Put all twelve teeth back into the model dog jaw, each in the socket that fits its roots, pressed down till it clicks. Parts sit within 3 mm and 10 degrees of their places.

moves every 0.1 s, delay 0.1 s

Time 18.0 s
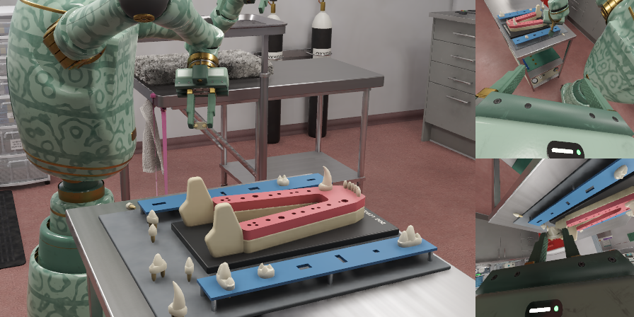C519 R480593581497572431600497493029e456525557 L501547700479554418405509530110e477572776

hold
R500500500
hold
B499500500
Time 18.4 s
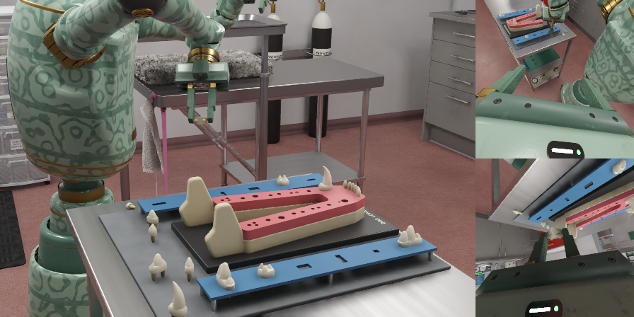C519 R480591580496572430600497492029e455523558 L501547700479554419405509530110e477572776

B493496498
B485491495
B480489494
B484491495
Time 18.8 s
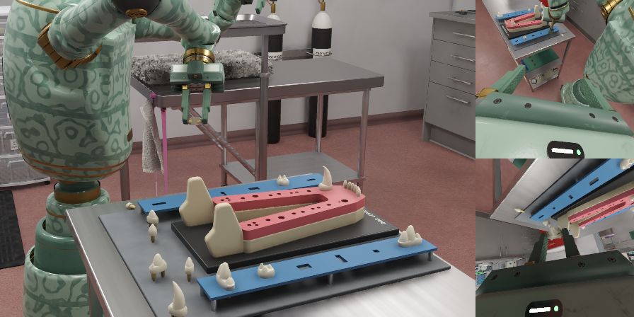C519 R476592578496572430600498491029e452523556 L497547697478554419405508531110e475572774

hold
hold
hold
hold
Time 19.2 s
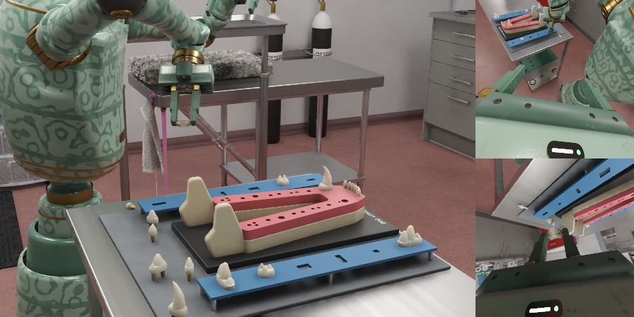C519 R472592576495572430600498491029e446523553 L494547695477554419406508532110e472572771

hold
hold
hold
R504499496499503496500
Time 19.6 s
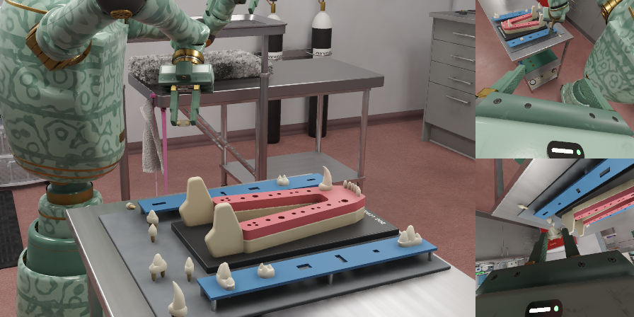C519 R472591576495572430600497491029e447523553 L494547694478554419406509532110e472572771

R507498491499507491500
R511498486499511484500
R516499483498514479500
R519499480498517477500e493501494
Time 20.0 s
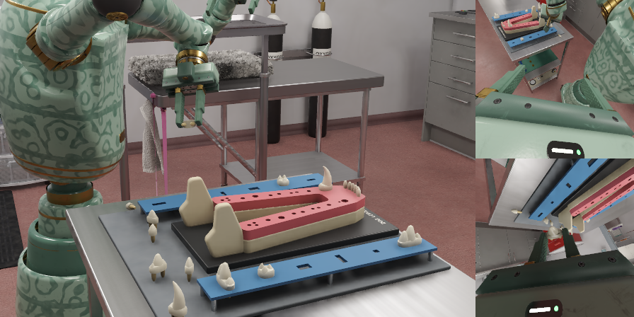C519 R476591571499571430596481479029e445524552 L494547695478554419406509532110e472572771

R519499479498517476500
R520499478498517474500
R520501478499517473500
R520502477499517473500e495508493
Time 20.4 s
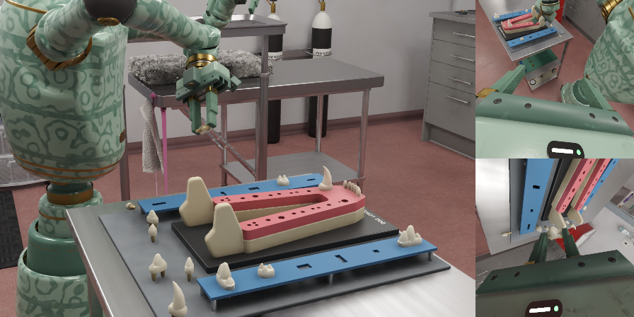C519 R484591562504568427575449457029e442525549 L494547695478554419406509532110e472572771

R520503478500517474500
R520503479501516474500
R520504478501516473500
R520505478501516473500
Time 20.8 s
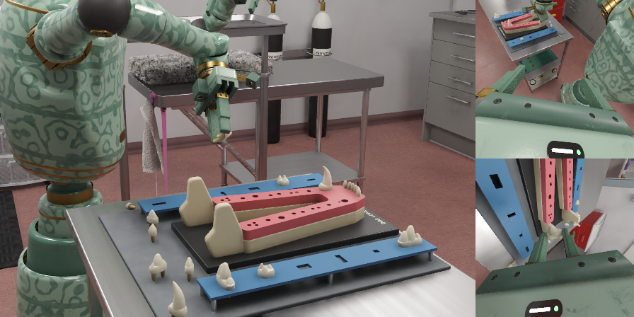C519 R492593553510565425538428443029e440530545 L494547695478554419406509532110e472572771

R521505478502515473500
R521506478503515473500
R520507478503515473500
R520508478504515473500
